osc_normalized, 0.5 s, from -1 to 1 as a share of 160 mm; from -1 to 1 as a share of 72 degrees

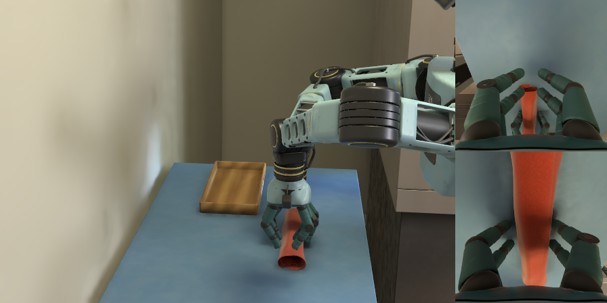R 401 -53 23, 0 0 -100, -100 1 0, 59, tips 19 -38 131, 19 37 131, -19 37 131, -19 -37 131. L 405 152 106, 0 0 -100, 100 -1 0, 20, tips 18 18 131, 19 -18 131, -19 -18 131, -19 18 131. Base. Camera 363 1564 754, 11 -94 -31, -99 -12 0

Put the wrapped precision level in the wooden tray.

[0.000, 0.000, 0.000, 0.000, 0.000, 0.000, 0.26, 0.000, 0.061, 0.000, 0.000, -0.058, 0.000, 0.000, -0.058, 0.000, 0.000, 0.060, 0.001, 0.000, 0.000, 0.000, 0.000, 0.000, 0.000, 0.65, 0.000, 0.000, 0.000, 0.000, 0.000, 0.000, 0.000, 0.000, 0.000, 0.000, 0.000, 0.000, 0.000, 0.000, 0.000]
